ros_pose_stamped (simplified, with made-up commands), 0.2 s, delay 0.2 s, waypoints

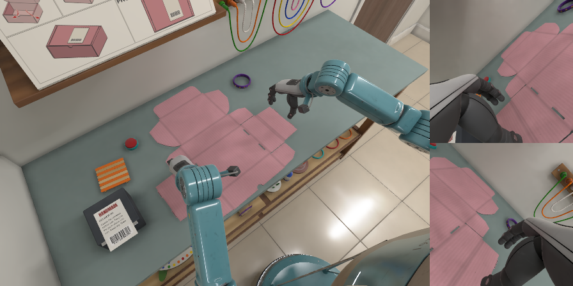R 583 -193 902, -3 0 -100, 100 4 -3, 66, tips 15 8 125, 21 88 126, 4 90 125. L 542 192 907, -3 0 -100, -100 -4 3, 67, tips 15 -8 126, 21 -88 126, 4 -91 125. Base. Camera 278 277 1547, 43 -29 -86, -58 -81 -2
right_pose: {position: {x: 0.5828, y: -0.1935, z: 0.9019}, orientation: {x: -0.692, y: -0.722, z: 0.011, w: 0.008}}
right_gripper: {position: 0.0657}
right_thumb: {thumb_x: 0.0152, thumb_y: 0.0084, thumb_z: 0.1250}
right_index: {index_x: 0.0211, index_y: 0.0878, index_z: 0.1261}
right_middle: {middle_x: 0.0041, middle_y: 0.0904, middle_z: 0.1253}
left_pose: {position: {x: 0.5424, y: 0.1916, z: 0.9067}, orientation: {x: 0.721, y: -0.693, z: -0.009, w: 0.010}}
left_gripper: {position: 0.0669}
left_thumb: {thumb_x: 0.0154, thumb_y: -0.0080, thumb_z: 0.1255}
left_index: {index_x: 0.0211, index_y: -0.0883, index_z: 0.1263}
left_middle: {middle_x: 0.0042, middle_y: -0.0914, middle_z: 0.1253}
base: {forward: 0.0000, left: 0.0000, turn_left: 0.000}

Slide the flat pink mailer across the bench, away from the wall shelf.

right_pose: {position: {x: 0.6219, y: -0.1820, z: 0.8694}, orientation: {x: -0.707, y: -0.707, z: 0.000, w: 0.000}}
right_gripper: {position: 0.0733}
right_thumb: {thumb_x: 0.0152, thumb_y: 0.0025, thumb_z: 0.1246}
right_index: {index_x: 0.0211, index_y: 0.0910, index_z: 0.1255}
right_middle: {middle_x: 0.0041, middle_y: 0.0909, middle_z: 0.1253}
left_pose: {position: {x: 0.5973, y: 0.2097, z: 0.8721}, orientation: {x: 0.707, y: -0.707, z: 0.000, w: 0.000}}
left_gripper: {position: 0.0694}
left_thumb: {thumb_x: 0.0153, thumb_y: -0.0023, thumb_z: 0.1244}
left_index: {index_x: 0.0211, index_y: -0.0908, index_z: 0.1250}
left_middle: {middle_x: 0.0042, middle_y: -0.0908, middle_z: 0.1253}
base: {forward: 0.0003, left: 0.0002, turn_left: 0.000}
